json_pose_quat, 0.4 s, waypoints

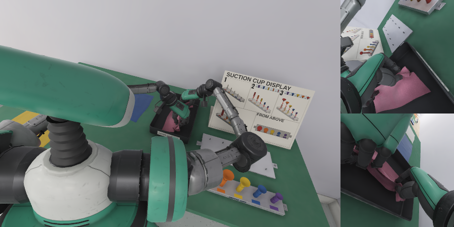R 585 -350 37, 22 -7 -97, 34 94 1, 0, tips 12 49 120, 22 55 126, 2 56 126, -12 48 121, -27 50 110. L 452 -301 35, 17 -5 -98, 34 94 1, 0, tips 16 -37 125, 22 -51 126, 9 -51 125, -13 -48 122, -28 -49 109. Base. Camera -121 -163 619, 74 -11 -67, -4 -99 11
{"right": {"position": [0.585, -0.350, 0.037], "rotation": [0.117, 0.174, 0.978, -0.017], "gripper": 0.000, "thumb": [0.012, 0.049, 0.120], "index": [0.022, 0.055, 0.126], "middle": [0.002, 0.056, 0.126], "ring": [-0.012, 0.048, 0.121], "little": [-0.027, 0.050, 0.110]}, "left": {"position": [0.452, -0.301, 0.035], "rotation": [0.087, 0.172, 0.981, -0.011], "gripper": 0.000, "thumb": [0.016, -0.037, 0.125], "index": [0.022, -0.051, 0.126], "middle": [0.009, -0.051, 0.125], "ring": [-0.013, -0.048, 0.122], "little": [-0.028, -0.049, 0.109]}, "base": [0.000, 0.000, 0.000]}

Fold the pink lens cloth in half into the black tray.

{"right": {"position": [0.585, -0.351, 0.037], "gripper": 0.028, "thumb": [0.015, 0.023, 0.124], "index": [0.021, 0.071, 0.125], "middle": [0.004, 0.070, 0.125], "ring": [-0.013, 0.071, 0.122], "little": [-0.028, 0.072, 0.110]}, "left": {"position": [0.451, -0.302, 0.035], "gripper": 0.028, "thumb": [0.015, -0.022, 0.125], "index": [0.021, -0.071, 0.126], "middle": [0.004, -0.067, 0.125], "ring": [-0.013, -0.071, 0.122], "little": [-0.029, -0.072, 0.109]}}
